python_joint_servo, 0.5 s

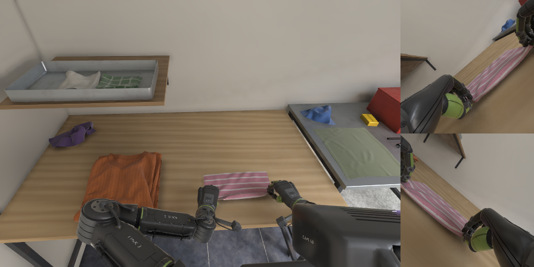R joints 51 50 -76 138 -3 -75 76, 445 -104 26, 48 11 -87, 85 19 50, 0, tips 16 45 122, 21 58 126, 4 54 124, -13 52 122, -27 53 109. L joints 91 54 -122 139 -5 -71 104, 440 138 22, 48 -11 -87, -85 19 -49, 0, tips 15 -43 122, 21 -57 125, 4 -55 125, -13 -54 121, -27 -54 109. Torso joints 298. Base. Camera -46 230 777, 76 -6 -65, -6 -100 1
right.servo_j([0.889, 0.870, -1.328, 2.404, -0.047, -1.302, 1.326])
right.gripper.move(0.000)
right.move_thumb(0.016, 0.045, 0.122)
right.move_index(0.021, 0.058, 0.126)
right.move_middle(0.004, 0.054, 0.124)
right.move_ring(-0.013, 0.052, 0.122)
right.move_little(-0.027, 0.053, 0.109)
left.servo_j([1.594, 0.938, -2.131, 2.434, -0.093, -1.237, 1.817])
left.gripper.move(0.000)
left.move_thumb(0.015, -0.043, 0.122)
left.move_index(0.021, -0.057, 0.125)
left.move_middle(0.004, -0.055, 0.125)
left.move_ring(-0.013, -0.054, 0.121)
left.move_little(-0.027, -0.054, 0.109)
torso.move(0.298)
base.move(0.000, 0.000, 0.000)

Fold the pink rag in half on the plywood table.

right.servo_j([0.902, 0.874, -1.317, 2.430, -0.001, -1.330, 1.314])
right.gripper.move(0.021)
right.move_thumb(0.015, 0.028, 0.124)
right.move_index(0.021, 0.064, 0.125)
right.move_middle(0.004, 0.064, 0.125)
right.move_ring(-0.013, 0.065, 0.121)
right.move_little(-0.028, 0.066, 0.109)
left.servo_j([1.610, 0.948, -2.124, 2.461, -0.059, -1.246, 1.802])
left.gripper.move(0.020)
left.move_thumb(0.015, -0.029, 0.124)
left.move_index(0.021, -0.064, 0.125)
left.move_middle(0.004, -0.065, 0.125)
left.move_ring(-0.013, -0.065, 0.121)
left.move_little(-0.027, -0.067, 0.109)
